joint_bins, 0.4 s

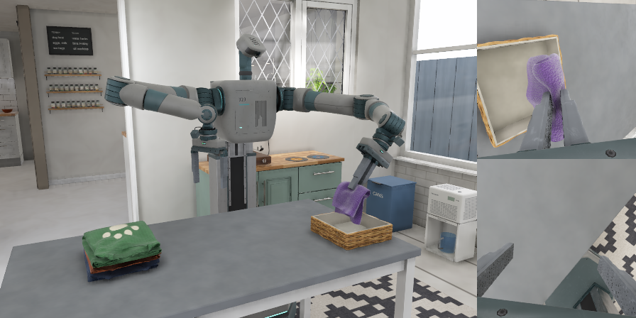R joints 112 67 -123 134 -92 75 -53, 430 -345 162, 0 0 -100, -89 -45 0, 128. L joints 86 22 -95 56 124 -66 23, 773 54 170, -2 -59 -81, -2 -81 59, 13. Torso joints 711. Base. Camera 1744 -844 517, -89 42 -19, 43 90 -1

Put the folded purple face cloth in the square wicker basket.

128 128 128 128 128 128 128 255 137 105 110 121 107 124 154 15 128 128 128 128
